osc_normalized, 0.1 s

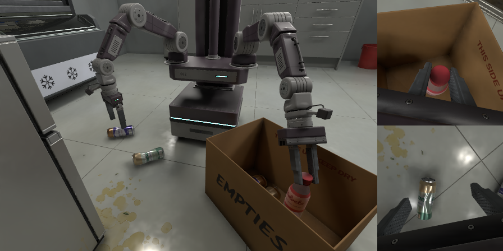R 469 -348 257, 0 0 -100, -48 -88 0, 110. L 661 418 294, 57 22 -79, 36 -93 0, 32. Camera 1106 233 705, -81 -28 -52, -31 95 -3

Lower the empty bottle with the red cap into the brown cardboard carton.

[0.000, 0.000, 0.000, 0.000, 0.000, 0.000, -1.00, 0.000, 0.001, -0.145, 0.000, 0.000, 0.000, 0.47]
